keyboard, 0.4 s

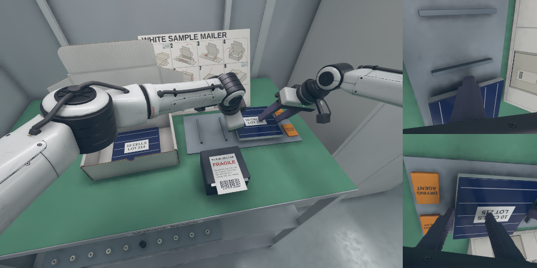R 256 466 500, -28 88 37, -96 -25 -13, 61. L 109 477 482, 17 88 44, -25 -40 88, 0. Base. Head 0 48. Camera 1372, 0 74 67, 100 0 0

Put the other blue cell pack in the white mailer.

R> d5 r55 s29 x1 L> d4 r55 s29
